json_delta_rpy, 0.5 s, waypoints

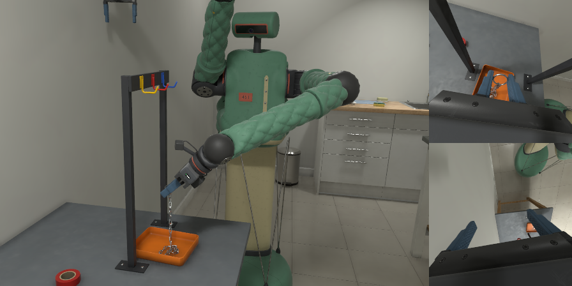R 271 -598 728, 0 0 -100, 0 100 0, 110. L 884 -259 200, -8 -73 -68, -99 11 0, 30. Camera 1911 -28 614, -97 -9 -24, -10 100 3

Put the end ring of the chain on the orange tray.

{"right": {"position": {"x": 0.3, "y": 0.1, "z": 0.0}, "rotation": {"roll": -0.1, "pitch": 0.0, "yaw": 0.0}}, "left": {"position": {"x": -0.6, "y": -12.8, "z": -125.1}, "rotation": {"roll": 13.9, "pitch": -1.9, "yaw": 0.2}, "grip": 0.22}}
